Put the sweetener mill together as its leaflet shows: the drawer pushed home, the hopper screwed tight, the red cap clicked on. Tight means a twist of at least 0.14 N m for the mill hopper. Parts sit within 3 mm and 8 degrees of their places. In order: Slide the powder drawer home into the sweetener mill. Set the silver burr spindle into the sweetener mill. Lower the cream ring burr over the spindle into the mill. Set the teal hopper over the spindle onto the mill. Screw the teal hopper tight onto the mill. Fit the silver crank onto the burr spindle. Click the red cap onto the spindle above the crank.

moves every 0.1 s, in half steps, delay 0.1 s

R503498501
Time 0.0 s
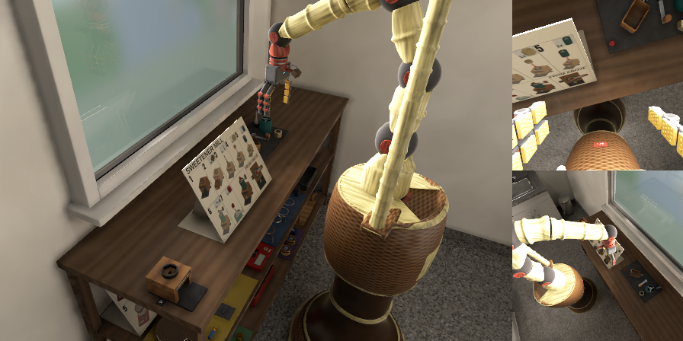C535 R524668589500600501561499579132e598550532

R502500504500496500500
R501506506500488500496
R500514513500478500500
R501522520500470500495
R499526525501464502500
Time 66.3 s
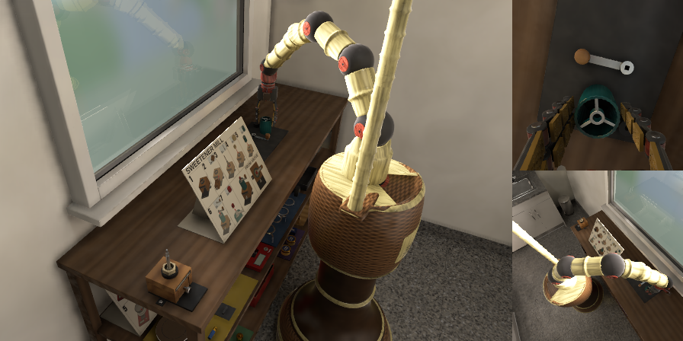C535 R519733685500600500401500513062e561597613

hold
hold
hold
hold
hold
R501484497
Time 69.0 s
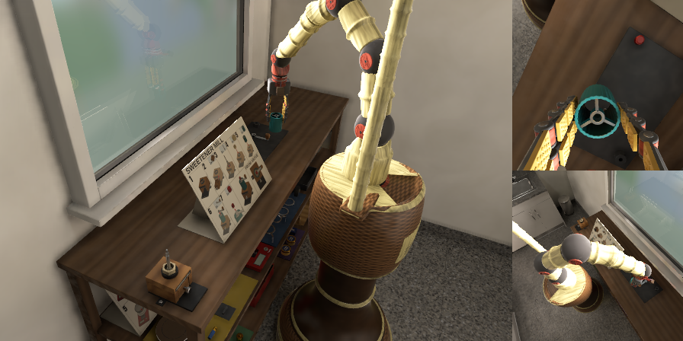C535 R530708647499600501401500484056e574567581

R500466386497476499500
R496468386497476499500
R491470386497476499500
R484472385497476499500
R480474385497476499500
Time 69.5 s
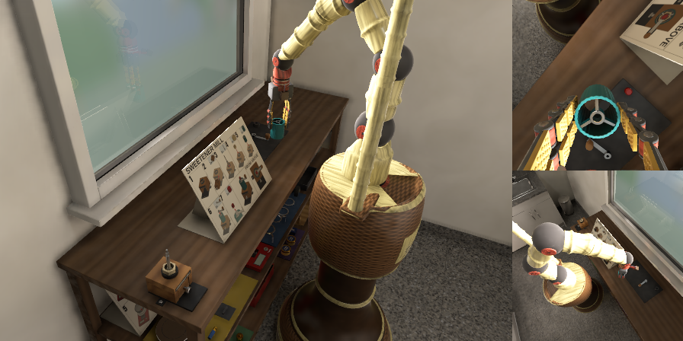C535 R529699615500600502408501462056e582556557

R474476387496476500500
R470478387496476500500
R465482390496476502500
R458482391498476501500
R455484393496476502500
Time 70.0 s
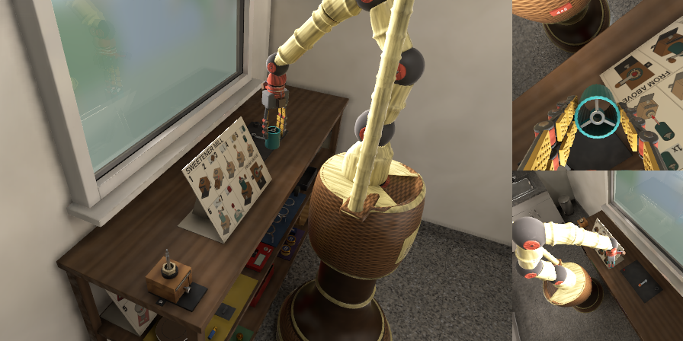C535 R522695590500600502416501445056e586554546

R451486395496478500500
R449488396496478500500
R446488397496478502500
R446490397496478502500
R446490397496478502500
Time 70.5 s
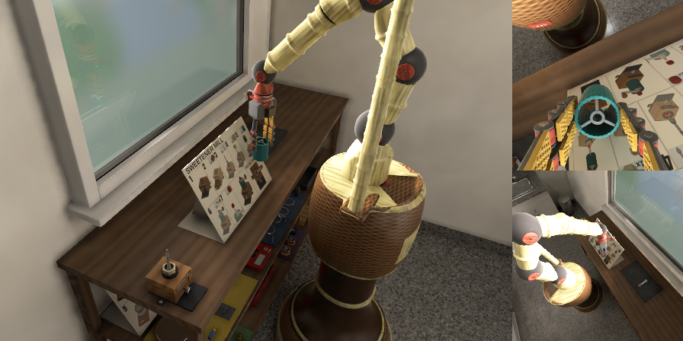C535 R508692560500600501430501429056e584553539

R445488396498478501500
R445488396497478499500
R445488396496478500500
R446488397496478502500
R446488397496478502500
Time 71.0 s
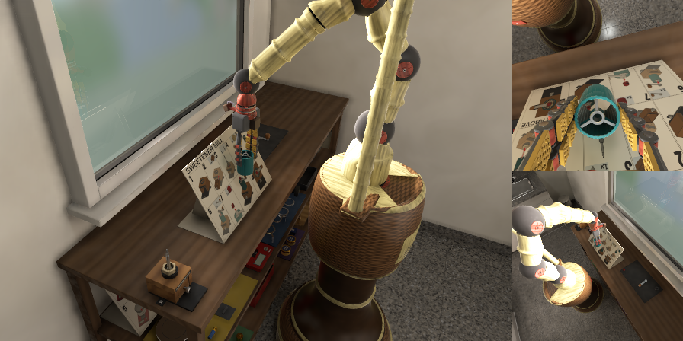C535 R495690537501600501443501418056e576554535

R447488395498478501500
R445488396498478501500
R445488396498478501500
R445488396496478502500
R445488396496478500500
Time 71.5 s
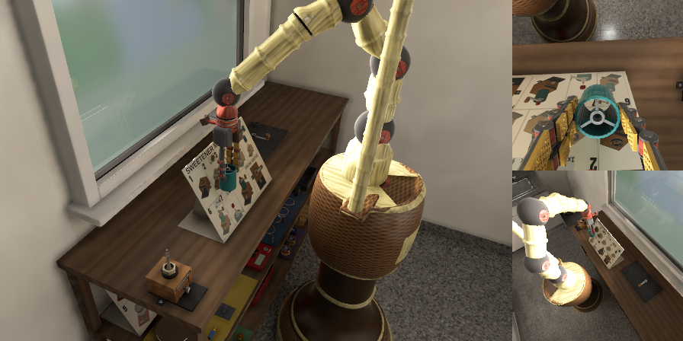C535 R481688511500600501460501408056e565557527

R445488396496478502500
R445490396498478501500
R447488395498478501500
R447488395498478501500
R445488396498478501500
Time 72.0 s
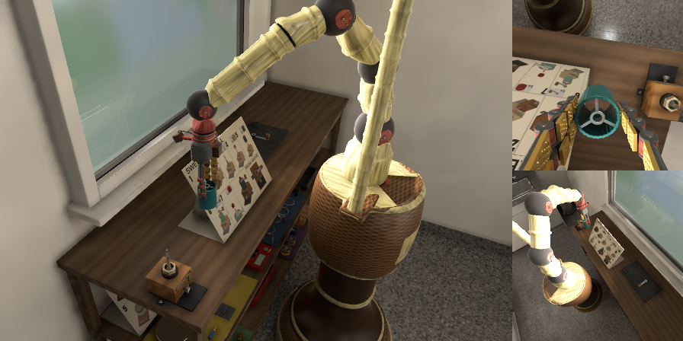C535 R467686485500600501478501402056e553563516

R445488396498478501500
R447490399498478501500
R450490402496478502500
R455492411496480502500
R461494423498484501500
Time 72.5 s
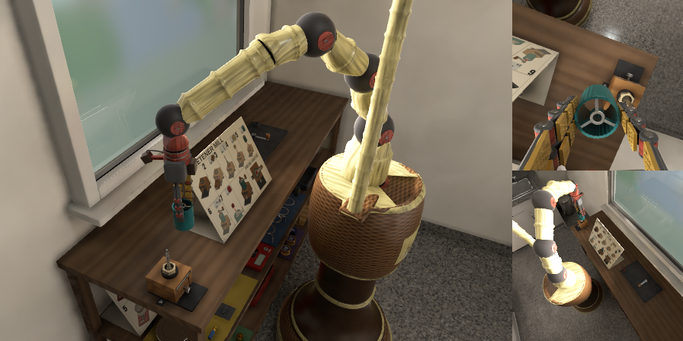C535 R452684457501600501499501400056e538576501

R471506438498488501500
R477522451498490501500
R485542465499492503500
R491558478
R497570490
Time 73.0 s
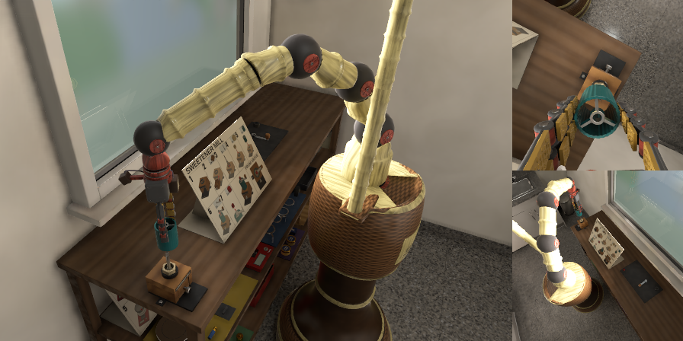C535 R445689444501600501509501400056e532584494

R502574499498500501500
R504562503
R504546503
R503526501
R503514501
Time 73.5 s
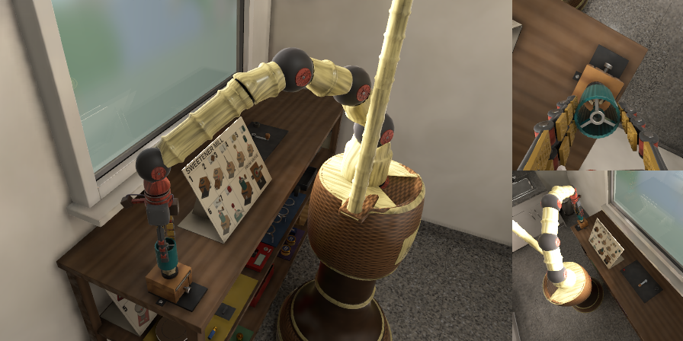C535 R444707443500600500509500400056e527592491

R503502501
hold
hold
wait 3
R505496502
R506496504
